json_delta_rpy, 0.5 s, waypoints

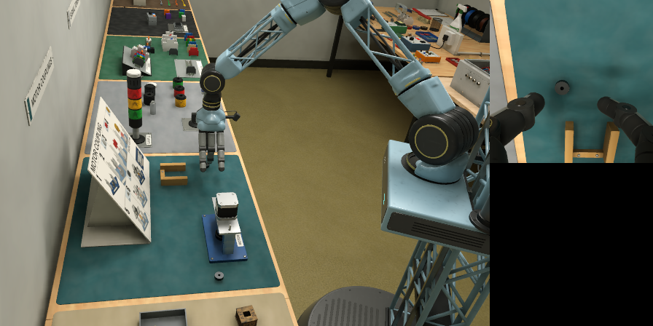R 752 -135 79, -1 1 -100, -43 91 1, 66, tips 0 -46 175, 30 125 157, 0 43 178, -30 118 163. Camera 350 1156 930, 17 -82 -55, -96 -27 10

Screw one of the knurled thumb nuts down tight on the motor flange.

{"arm": {"position": {"x": 7.8, "y": -13.6, "z": -29.9}, "rotation": {"roll": -0.3, "pitch": -0.6, "yaw": -0.5}, "thumb": {"thumb_x": 0.0, "thumb_y": -0.2, "thumb_z": 0.0}, "index": {"index_x": 0.0, "index_y": -0.4, "index_z": 0.4}, "middle": {"middle_x": 0.0, "middle_y": 0.1, "middle_z": 0.0}, "ring": {"ring_x": 0.0, "ring_y": 3.0, "ring_z": -3.0}}}
